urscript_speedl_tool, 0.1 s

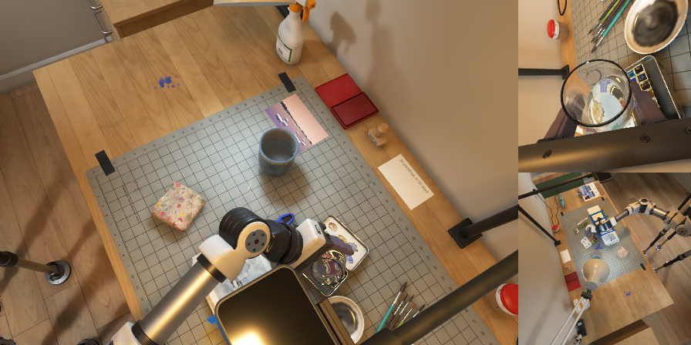R 179 696 117, 77 63 -8, -60 67 -43, 63. Camera 798, 5 92 39, 100 -5 0

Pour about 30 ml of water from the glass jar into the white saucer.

speedl(in_tool([0.112, -0.001, 0.168, 0.02, 0.02, 0.24]), a=5)
rq_move(131)
